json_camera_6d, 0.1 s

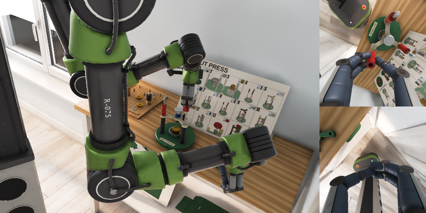R 198 237 853, -6 83 55, 26 55 -80, 0, tips 0 -4 128, 12 4 130, -12 5 130. L 104 -17 1056, -5 87 49, 23 -47 85, 6, tips 0 12 145, 12 -12 146, -12 -11 147. Base. Camera 770, 7 -84 -55
{"right": {"position": [0.198, 0.237, 0.853], "rotation": [0.964, -0.090, 0.249, 0.257, 0.546, -0.797], "gripper": 0.000, "thumb": [0.000, -0.004, 0.128], "index": [0.012, 0.004, 0.130], "middle": [-0.012, 0.005, 0.130]}, "left": {"position": [0.104, -0.017, 1.056], "rotation": [-0.973, -0.150, 0.177, 0.227, -0.468, 0.854], "gripper": 0.006, "thumb": [0.000, 0.012, 0.145], "index": [0.012, -0.012, 0.146], "middle": [-0.012, -0.011, 0.147]}, "base": [0.000, 0.000, 0.000]}

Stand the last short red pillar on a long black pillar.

{"right": {"position": [0.198, 0.237, 0.853], "rotation": [0.964, -0.090, 0.249, 0.257, 0.547, -0.797], "gripper": 0.000, "thumb": [0.000, -0.004, 0.128], "index": [0.012, 0.004, 0.130], "middle": [-0.012, 0.005, 0.130]}, "left": {"position": [0.102, 0.015, 1.077], "rotation": [-0.973, -0.149, 0.177, 0.227, -0.468, 0.854], "gripper": 0.000, "thumb": [0.000, 0.001, 0.141], "index": [0.012, -0.004, 0.143], "middle": [-0.012, 0.002, 0.142]}, "base": [0.000, 0.000, 0.000]}
